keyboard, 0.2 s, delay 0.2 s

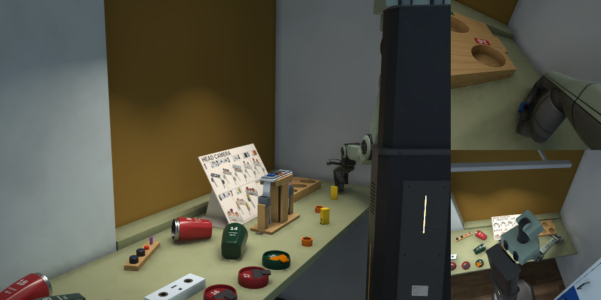R 561 542 2117, 0 100 6, 6 -6 100, 9, tips 22 35 129, 24 74 131, 8 52 89, -13 48 80. Base. Camera 1327, 0 16 99, 100 1 0

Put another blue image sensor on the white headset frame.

> r13 x9 thumb 0 3 0 index 0 -4 -1 middle 0 0 -3 ring 0 0 -3
